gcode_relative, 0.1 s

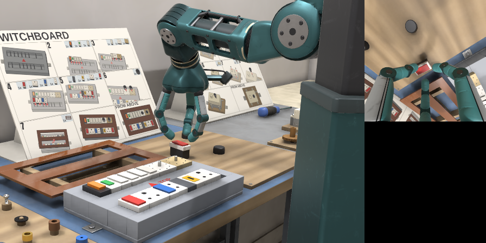R 380 208 59, 0 0 -100, -92 38 0, 36, tips 0 -27 152, 23 13 152, -23 13 152. Base. Camera -674 335 340, 97 -11 -23, -11 -99 4

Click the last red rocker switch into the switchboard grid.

G91 G1 X-0.2 Y-0.5 Z-5.0
